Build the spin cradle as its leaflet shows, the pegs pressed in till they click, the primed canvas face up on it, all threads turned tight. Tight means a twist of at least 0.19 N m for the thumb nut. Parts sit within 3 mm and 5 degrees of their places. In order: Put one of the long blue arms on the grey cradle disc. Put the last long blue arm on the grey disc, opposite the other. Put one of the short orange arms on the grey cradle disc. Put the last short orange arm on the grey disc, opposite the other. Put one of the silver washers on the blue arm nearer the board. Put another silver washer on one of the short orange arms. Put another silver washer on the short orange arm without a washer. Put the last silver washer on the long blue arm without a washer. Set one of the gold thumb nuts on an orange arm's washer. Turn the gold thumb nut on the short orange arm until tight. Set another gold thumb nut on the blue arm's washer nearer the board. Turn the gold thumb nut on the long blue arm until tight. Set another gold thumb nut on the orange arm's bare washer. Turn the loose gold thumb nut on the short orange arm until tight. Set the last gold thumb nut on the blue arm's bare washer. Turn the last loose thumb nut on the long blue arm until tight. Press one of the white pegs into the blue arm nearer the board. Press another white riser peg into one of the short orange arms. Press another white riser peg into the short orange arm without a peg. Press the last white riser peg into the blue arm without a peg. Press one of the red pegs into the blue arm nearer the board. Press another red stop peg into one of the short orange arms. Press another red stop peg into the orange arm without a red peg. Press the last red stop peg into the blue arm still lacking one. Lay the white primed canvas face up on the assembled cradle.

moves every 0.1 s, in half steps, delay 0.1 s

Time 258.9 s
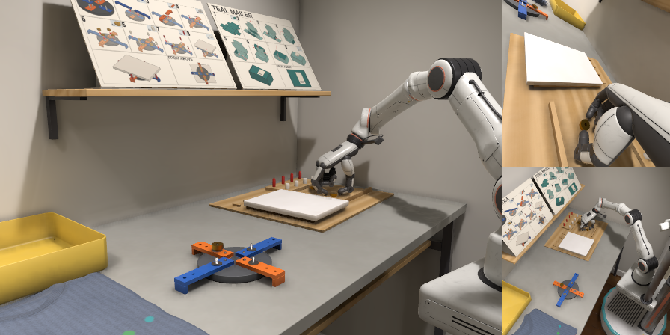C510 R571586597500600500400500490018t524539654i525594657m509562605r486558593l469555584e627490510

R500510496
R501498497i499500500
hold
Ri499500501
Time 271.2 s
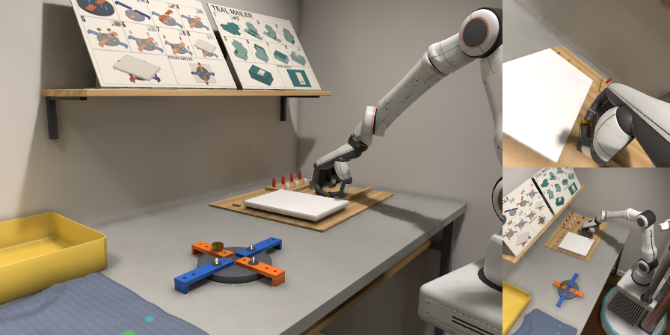C510 R564583575500600499422500562000t525552654i526581655m509561597r486557587l470557578e629467477

Rm500500496r500501496l500501497
Rm500500496r499501496l500501497
Rm500501497r499501496l500501497
hold
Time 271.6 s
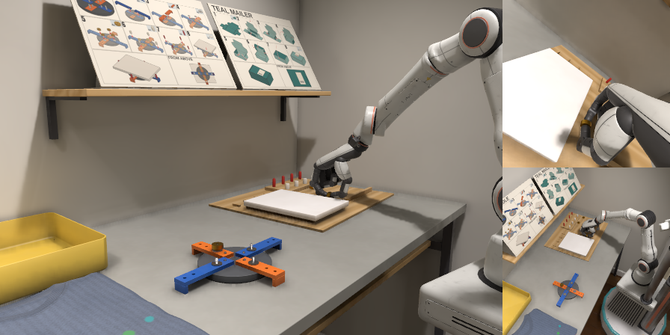C510 R564583575500600499422500562000t525552654i526581656m509561592r486558582l469558574e629467477

Rm500502498r500502498l500501498
R502498499
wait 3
R500496509499494498500
R501496521497486495500
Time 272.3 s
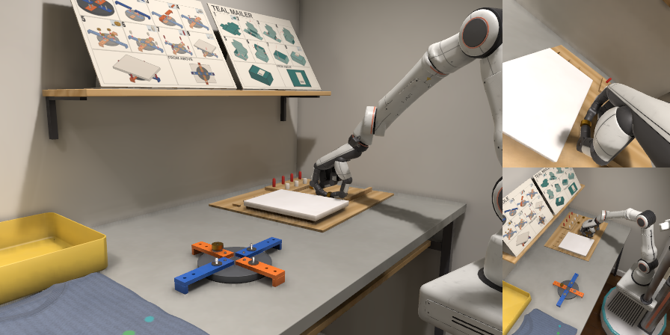C510 R564583576500600499421500562000t525552654i526581656m509563590r486560580l469560572e629468478

R502496537493476490500
R500496547491468486500
R499500549493466486500
R501502548495468485500
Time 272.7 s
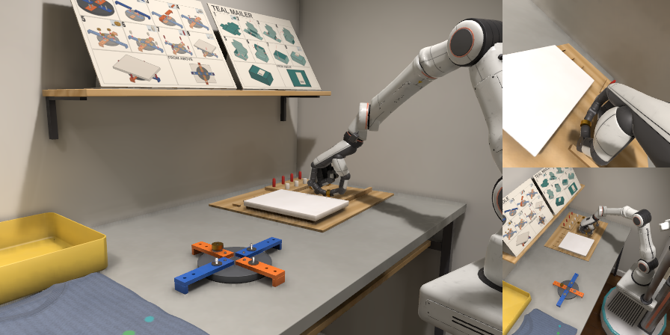C510 R565582583508600496412509548000t525552654i526581656m509563590r486560580l469560572e626472487

R501504544495470485500
R501508539496474487500
R500508533497478488500
R500506524498484492500
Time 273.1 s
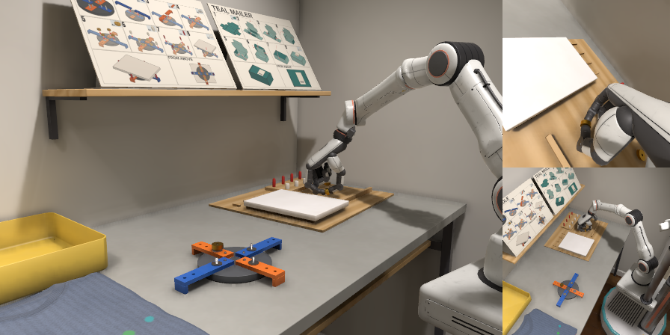C510 R566584593520598495406521525000t525552654i526581656m509563590r486560580l469560572e621483501

R501502511500492496500
hold
hold
hold
